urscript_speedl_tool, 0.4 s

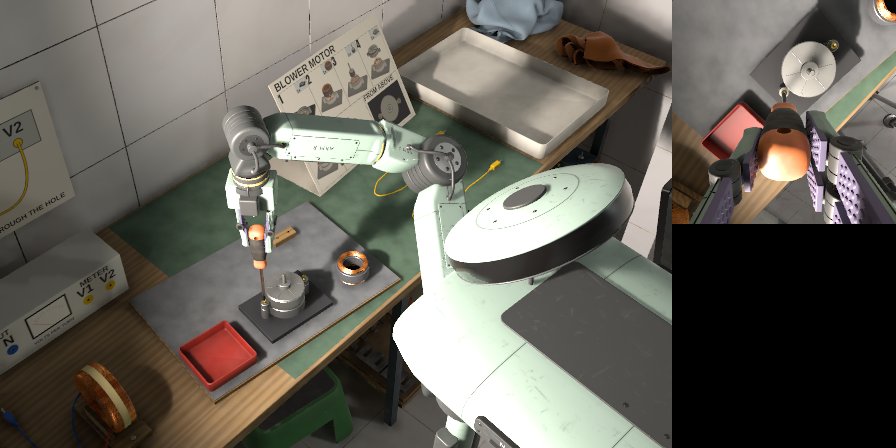R -145 1038 1031, 1 100 1, 100 0 -7, 31. Base. Camera 2148, 0 70 72, 100 0 0

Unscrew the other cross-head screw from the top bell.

speedl(in_tool([0.001, 0.002, 0.013, 0.00, 0.02, -0.08]), a=5)
rq_move(209)
set_base([0.000, 0.000, 0.000])
